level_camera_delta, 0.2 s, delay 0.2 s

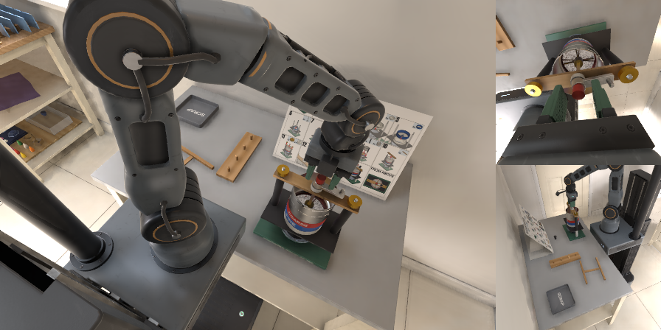R 188 452 336, 0 100 0, 88 0 -47, 43. Base. Camera 741, 4 78 62, 100 -5 0

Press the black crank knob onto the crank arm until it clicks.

R511487533500500500500 B500500500
